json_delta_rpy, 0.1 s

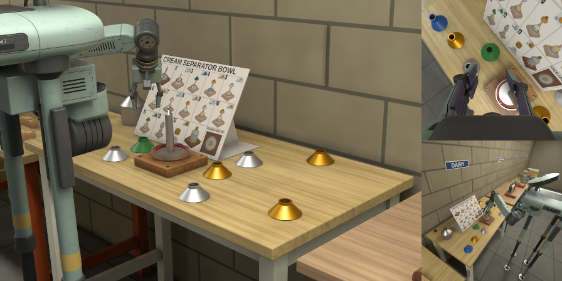R 566 249 186, 20 42 -88, 85 -53 -6, 58. Base. Camera -405 -1318 645, 58 75 -31, 79 -62 -3

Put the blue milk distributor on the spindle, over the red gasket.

{"arm": {"position": {"x": -5.6, "y": 21.9, "z": -4.7}, "rotation": {"roll": -1.4, "pitch": 0.6, "yaw": 0.8}}}
